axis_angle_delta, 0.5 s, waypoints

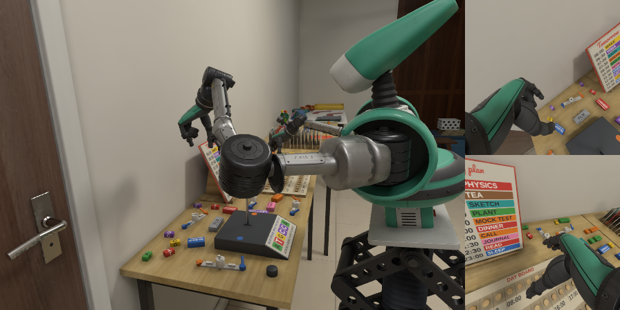R 560 -519 130, 22 31 -92, 81 -59 0, 96, tips 15 -12 123, 21 106 124, 4 106 125, -13 107 122, -28 104 102. L 569 129 325, -1 -16 -99, -100 2 0, 39, tips 15 -7 124, 15 -77 126, 6 -44 75, -10 -40 66, -21 -39 60. Base. Camera 57 891 519, 45 -86 -25, -89 -45 -4

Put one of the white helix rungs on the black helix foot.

right position: 0.0 0.0 -0.1; index: 0.0 0.0 0.0; middle: 0.0 0.0 0.0; ring: 0.0 0.0 0.0
left position: 4.3 -3.0 -12.7; rotation: -0.98 -0.01 -0.20 9.0; gripper: 2.8; thumb: 0.0 -1.1 0.0; index: 0.0 0.3 0.0; middle: 0.0 0.0 -0.1; ring: 0.0 0.0 0.0; little: -0.1 0.0 0.0
base: 0.0 0.0 0.0
